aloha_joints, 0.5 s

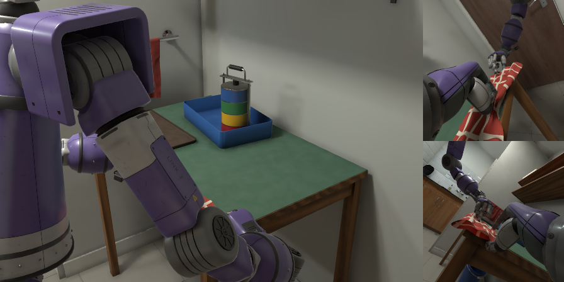R joints 15 35 -19 58 140 -75 -126, 348 -203 792, 29 71 -64, 24 59 77, 21, tips 15 22 124, 15 72 125, 6 44 74, -10 40 66. L joints 29 19 -42 79 94 -49 -86, 364 -63 795, 5 -50 -86, -7 86 -50, 0, tips 21 -44 80, 17 -48 125, 6 -43 75, -10 -40 66. Torso joints 508. Base. Camera -360 -715 1461, 72 55 -43, 60 -80 -2
[0.514, 0.327, -0.739, 1.370, 1.642, -0.855, -1.501, 0.00, 0.021, -0.044, 0.080, 0.017, -0.048, 0.125, 0.006, -0.043, 0.075, -0.010, -0.040, 0.066, 0.269, 0.619, -0.330, 1.009, 2.445, -1.310, -2.201, 0.22, 0.015, 0.022, 0.124, 0.015, 0.072, 0.125, 0.006, 0.044, 0.074, -0.010, 0.040, 0.066, 0.508, 0.000, 0.000, 0.000]

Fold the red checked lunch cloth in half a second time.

[0.514, 0.328, -0.739, 1.370, 1.642, -0.855, -1.500, 0.00, 0.021, -0.044, 0.080, 0.017, -0.048, 0.125, 0.006, -0.043, 0.075, -0.010, -0.040, 0.067, 0.276, 0.615, -0.329, 0.978, 2.444, -1.332, -2.215, 0.10, 0.015, 0.029, 0.124, 0.015, 0.062, 0.126, 0.006, 0.043, 0.073, -0.010, 0.040, 0.066, 0.508, 0.000, 0.000, 0.000]
